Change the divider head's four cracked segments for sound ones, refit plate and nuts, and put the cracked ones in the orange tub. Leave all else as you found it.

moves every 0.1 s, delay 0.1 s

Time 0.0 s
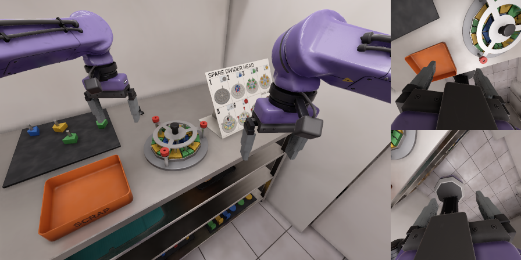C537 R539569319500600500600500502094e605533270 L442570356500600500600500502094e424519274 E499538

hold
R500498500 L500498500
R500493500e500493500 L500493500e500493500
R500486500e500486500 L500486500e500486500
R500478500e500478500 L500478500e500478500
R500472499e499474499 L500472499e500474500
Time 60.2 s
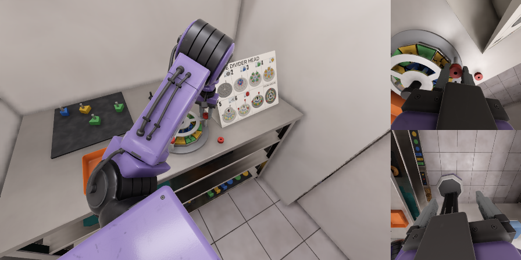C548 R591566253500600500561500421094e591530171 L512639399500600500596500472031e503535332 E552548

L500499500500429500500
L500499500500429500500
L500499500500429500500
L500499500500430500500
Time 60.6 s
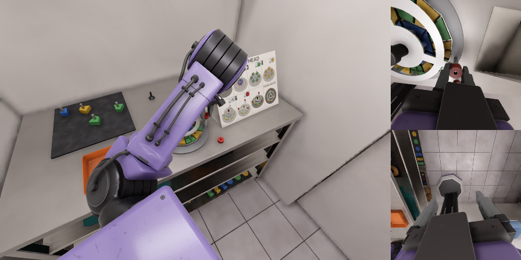C548 R591566253500600500561500421094e591530171 L512639399500600500580500561031e510539329 E552548

L500499500500429500500e513510494
L500499500500429500500
L500499500500429500500
L500499500500442500500
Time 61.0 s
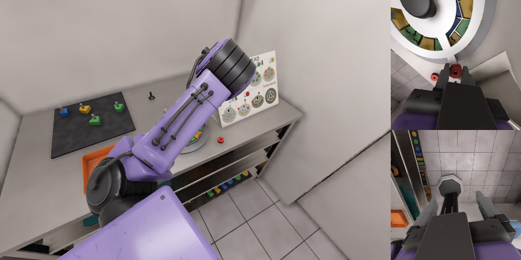C548 R591566253500600500561500421094e591530171 L512639399500600500520500598031e513541327 E552548

L500499500500463500500
hold
hold
hold
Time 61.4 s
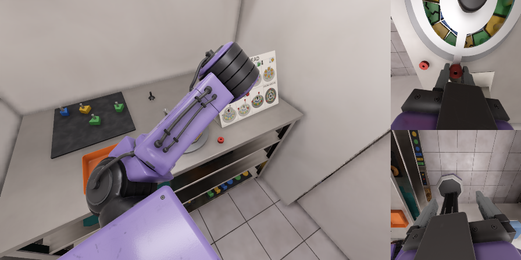C548 R591566253500600500561500421094e591530171 L512639399500600500478500597030e514543326 E552548

hold
L500499500500500500510
L500499500500500500509
hold
hold
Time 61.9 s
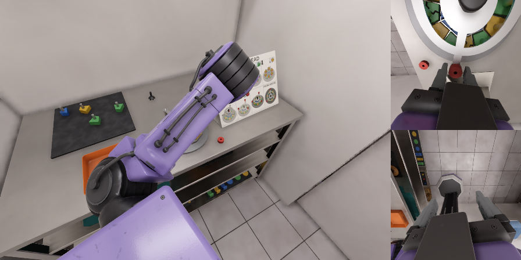C548 R591566253500600500561500421094e591530171 L512639400500600500478500597039e514542326 E552548

L500501500500504500500
L500501500500523501500e500500500
L500500500500545501500
L500500499500562500500e494495503
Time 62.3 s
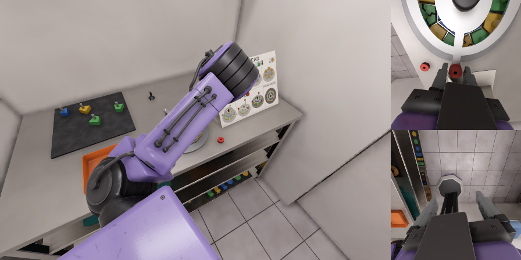C548 R591566253500600500561500421094e591530171 L512639400500600500499500600039e514542327 E552548

L500499500500569500500
L499500500500571500500
L500499500500571500500
L500500500500571500500e488492506
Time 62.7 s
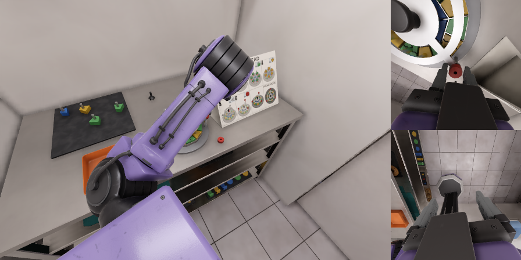C548 R591566253500600500561500421094e591530171 L512639400500600500571500570040e510539328 E552548

L500500500500571500500
L500500499500571500500
L500499500500571500500
L500499500500571500500e484492507
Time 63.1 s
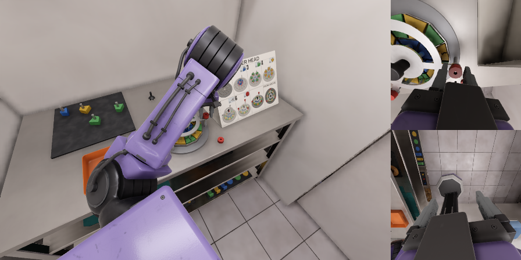C548 R591566253500600500561500421094e591530171 L512639399500600500600500495040e505536331 E552548

L500500500500571500500
L500500500500570501500
L500500500500570500500
L500500500500571500500
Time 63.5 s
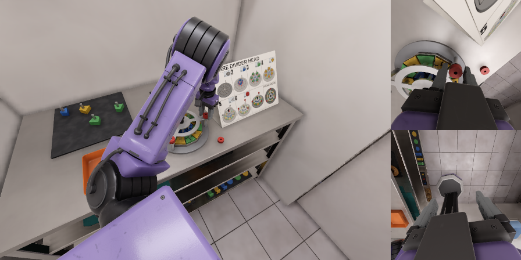C548 R591566253500600500561500421094e591530171 L512639400500600500564500423040e499534333 E552548

L500500500500571500500e478494509
L500500500501571500500
L500499500501570500500
L500500499500571500500
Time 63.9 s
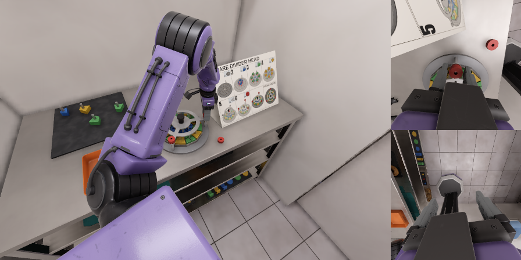C548 R591566253500600500561500421094e591530171 L512639400500600500497500400040e494532336 E552548

L500499499500571500500
L500500500500571500500e474500511
L500499500500567500500
L500500500500547500500
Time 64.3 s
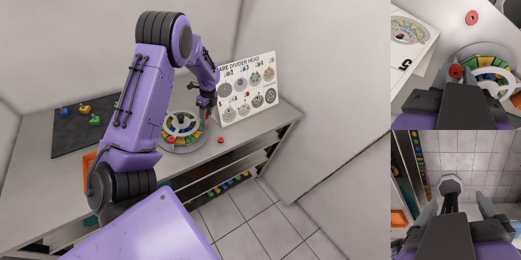C548 R591566253500600500561500421094e592530171 L512639399500600500419500442040e482532341 E552548

L501500500500525500500
L500500500
hold
hold
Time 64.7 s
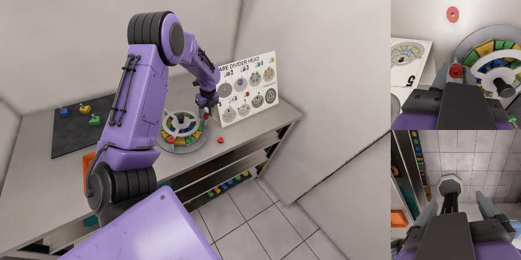C548 R591566253500600500561500421094e591530171 L512639399500600500408500461039e480532342 E552548

L500500500500500500461
hold
hold
hold
L500500500500496500500
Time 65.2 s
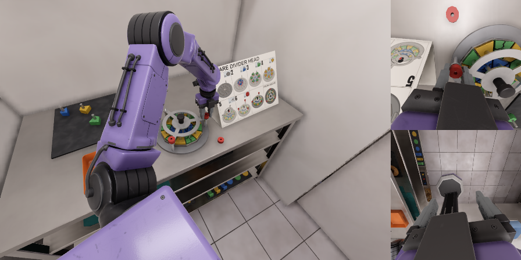C548 R591566253500600500561500421094e592530171 L512639399500600500408500461031e480532342 E552548

L500500500500477500500
L500500500500455500500
L500500500500438500500
L500500500500431500500
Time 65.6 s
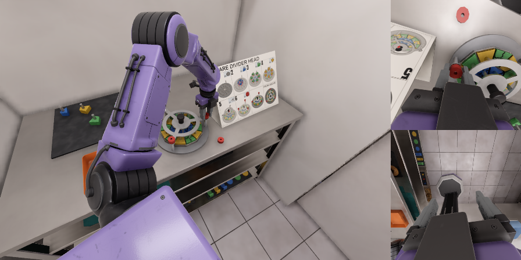C548 R591566253500600500561500421094e591530171 L512639399500600500424500435031e482532341 E552548

L500500500500430500500e529501487
L500500500500429500500
L500500500500429500500
L500500500500429501500
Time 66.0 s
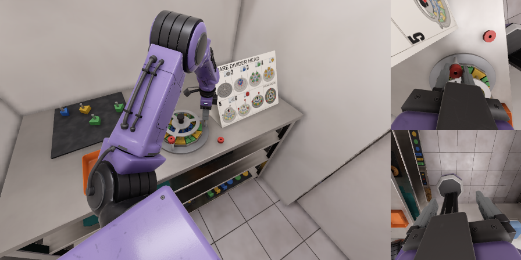C548 R591566253500600500561500421094e591530171 L512639399501600500495500400031e491532337 E552548

L500500500500430501500
L500500500500430501500
L500499500500429500500e524508490
L500499500500429500500
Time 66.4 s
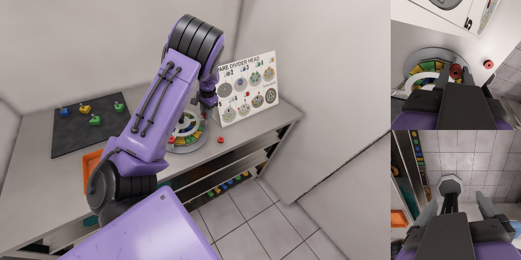C548 R591566253500600500561500421094e591530171 L512639400500600500577500436031e501534333 E552548

L500499500500429500500
L500499500500429500500
L500499500500429500500
L500499500500429500500e517511493
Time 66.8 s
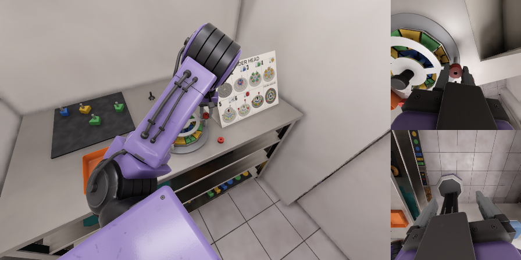C548 R591566253500600500561500421094e591530171 L512639399500600500599500513031e507537330 E552548

L500499500500429500500
L500499500500429500500
L500499500500430500500
L500499500500430500500e511509495
